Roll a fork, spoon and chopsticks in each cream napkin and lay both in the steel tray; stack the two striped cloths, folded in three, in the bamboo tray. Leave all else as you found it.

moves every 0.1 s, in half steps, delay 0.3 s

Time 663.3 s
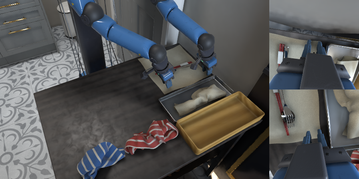C550 R543693421530594516545500411024e458616451 L599698448530594515545500411022e533618498

R503512499
R500506500
hold
hold
R497502498 L498500499
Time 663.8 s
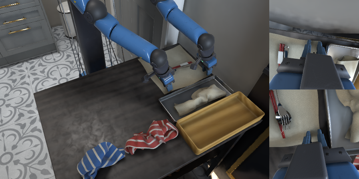C550 R544698420530594515545500411024e462612449 L599698448530594515545500411022e532618498

R495506497500498500500 L499504497
hold
R500500500 L501500498
hold
hold
hold
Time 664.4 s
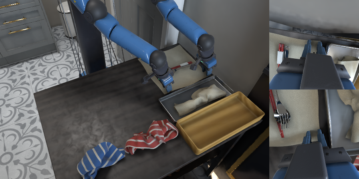C550 R543699420530594516546500411024e462611448 L599699448530594515545500411022e533618497

hold
R500500500 L500500500
R500502500 L500504500
R500502500 L500506500
L500506500
R499502502 L499506502
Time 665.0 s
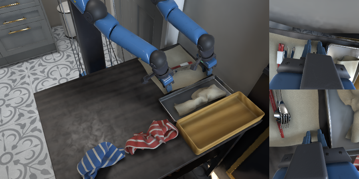C550 R543699420530594516546500411024e462611448 L599699447530594515545500411022e533617497

R500504500
R500504500500500500497 L499506502500498500497
L499508502
R500504500
L499506502502500501497
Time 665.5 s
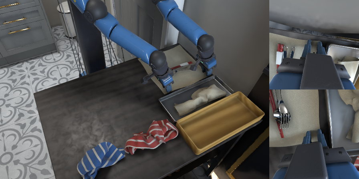C550 R543699420531594516546500411024e463611448 L599699447531594515545500411022e533617497

R500504500500500500497
hold
L499508502
hold
R500504500502500501497 L499508502500500500497
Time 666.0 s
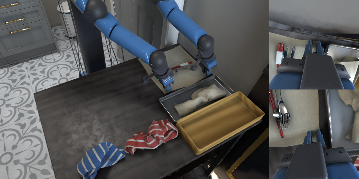C550 R543700420531594515546500411018e463611448 L599699447531594516546500411017e534617496

hold
hold
R500502500
hold
R500504500
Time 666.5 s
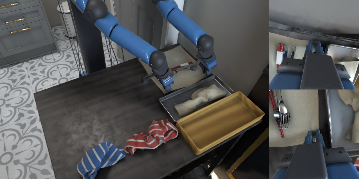C550 R543700420531594516546500411015e463610448 L599699447531594515546499411014e533617496

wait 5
R500502500
hold
hold
R500504500
hold
hold
hold
R500502500
hold
hold
R500504500
hold
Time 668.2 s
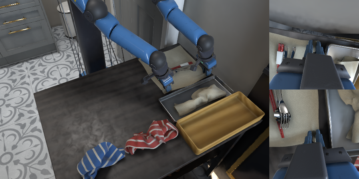C550 R543700420531594516546500411015e463610448 L599699447531594515546499411014e533617496

R500502500
hold
hold
hold
R500504500
hold
hold
R500502500
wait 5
R500504500
hold
R500502500
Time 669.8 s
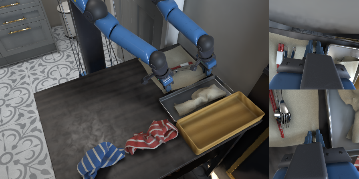C550 R543700420531594516546500411015e463611448 L599699447531594515546499411014e533617496

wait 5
R500504500
hold
R500502500
hold
hold
hold
R500502500500500500497 L501508503502500501497
hold
hold
hold
R501504498500500500497
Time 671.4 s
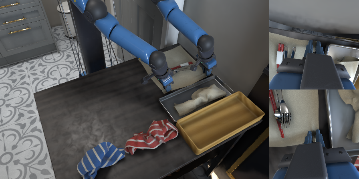C550 R543700420531594516546500411015e463611448 L599699447531594516546500411014e533617496

hold
R500502500
hold
R503502499499500502497 L499508502500500500497
hold
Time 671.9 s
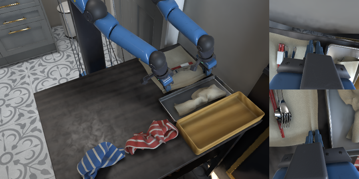C550 R543700420531594516546500411010e463611448 L599699447531594516546500411011e534616496

R500502500500500500504
hold
hold
hold
R501504498502500501497 L499508504502500501497
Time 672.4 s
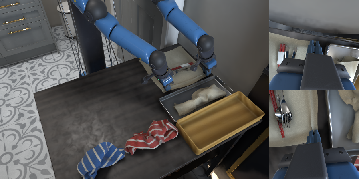C550 R543700420531594515546500411005e463611448 L599699447531594515546499411007e533617496

hold
L501508503502500501505
R500502500500500500507
hold
hold
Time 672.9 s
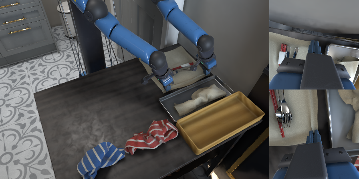C550 R543700420530594516546500411006e463610448 L599699447531594515546499411002e533617496

R503504499500500500497 L499510502500500500497
L499508502
hold
R500502500500500500507
R500502500500500500507 L499510502502500501507
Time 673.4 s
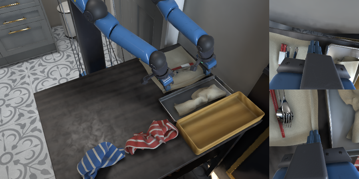C550 R543700420531594516546500411003e463610448 L599699447531594515546499411003e534616496

L499508504502500501507
hold
R501504498
hold
R500504500
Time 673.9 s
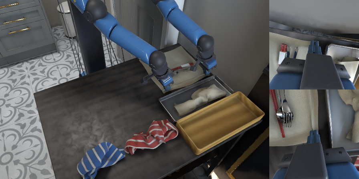C550 R543700420531594516546500411002e463611448 L599699447531594516546500411002e534616496

hold
hold
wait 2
R500496500 L498502503
R499490502 L498494506
R499484502499502502500 L498488506500502500500
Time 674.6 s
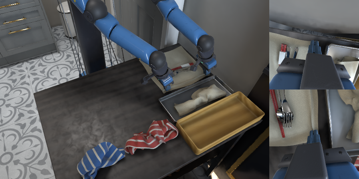C550 R543700420531594516546500411002e463611448 L599699447531594516546500411002e534617496

R498480503497502501500 L499482504498502499500
R496478507494502498500 L496480507497502498500
R494478508493502496500 L495478511494502494500
R492478512492504494500 L493478514494504491500
R493478514489506495500 L492478516495504489500
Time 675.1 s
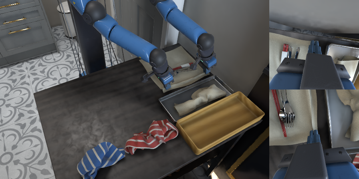C550 R543697420530594515545500411002e460614450 L598698448531594515545500411002e532619499

R492480516487506494500 L490480518493504488500
R490482518486506493500 L491482520490506486500
R488484521484506492500 L489484524491508484500
R489486524484506492500 L487486527491506484500
R487488523484506492500 L488488525491506484500
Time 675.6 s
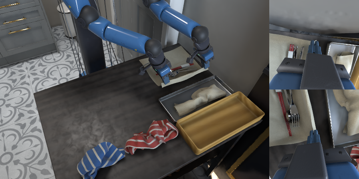C550 R541691424535593505541489409002e450624458 L596691452539592509541491409002e524627508

R487492523482506490500 L489492524490508486500
R489498524482508490500 L489498524490508486500
R489500524483508493500 L488500525490508486500
R489502524483506493500 L489502524489508488500
R489506524484506492500 L489506524487508491500
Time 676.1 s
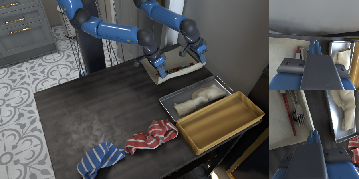C550 R537687430543590488534472410002e439631468 L593688458551586497533477408002e512634522

R487510523484506492500 L489510524488508492500
R488510521484506492500 L490512522488508492500
R489512519487506494500 L492514519489506495500
R492514516491504496500 L490514518492504497500
R492516516492502497500 L493514514495504497500
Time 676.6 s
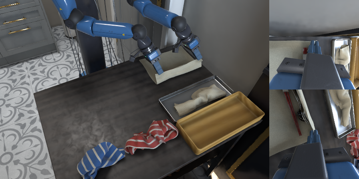C550 R534688436548583471526456414002e430635475 L590689465559579484523465409002e503637535

R491516513495502497500 L494516516497504498500
R492514512497502498500 L494514513497502498500
R493514510 L493514510
R494512508 L497512508
R496510507 L497510508
